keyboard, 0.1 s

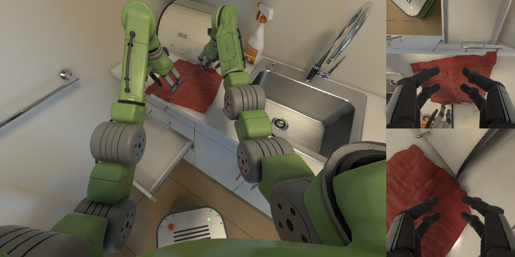R 83 482 689, -10 93 35, 95 -2 32, 41, tips 19 -29 147, 18 29 146, -18 29 146, -18 -29 146. L -99 428 491, 14 97 20, -82 0 57, 42, tips 18 29 147, 18 -29 147, -18 -29 146, -18 29 147. Camera 1467, 0 84 54, 100 0 0

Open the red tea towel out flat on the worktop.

R> f4 s1 k1 q3
